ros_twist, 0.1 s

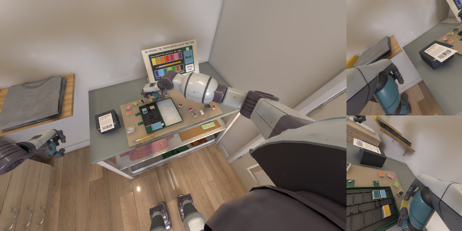R 711 -52 54, 11 8 -99, 63 77 13, 12, tips 24 35 133, 26 79 135, 9 55 79. L 483 440 112, -1 0 -100, -100 -8 1, 17, tips 24 -32 133, 26 -84 135, 8 -54 93. Camera 100 -22 733, 53 -17 -83, -31 -95 0

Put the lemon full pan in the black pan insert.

right_twist: {linear: {x: -0.032, y: 0.018, z: -0.006}, angular: {x: -0.07, y: -0.18, z: 1.16}}
right_gripper: {position: 0.000}
right_thumb: {thumb_x: 0.000, thumb_y: 0.000, thumb_z: 0.000}
right_index: {index_x: 0.000, index_y: 0.000, index_z: 0.000}
right_middle: {middle_x: 0.000, middle_y: 0.000, middle_z: 0.000}
left_twist: {linear: {x: 0.000, y: 0.000, z: 0.000}, angular: {x: 0.00, y: 0.00, z: 0.00}}
left_gripper: {position: 0.017}
left_thumb: {thumb_x: 0.000, thumb_y: 0.000, thumb_z: 0.000}
left_index: {index_x: 0.000, index_y: 0.000, index_z: 0.000}
left_middle: {middle_x: 0.000, middle_y: 0.000, middle_z: 0.000}
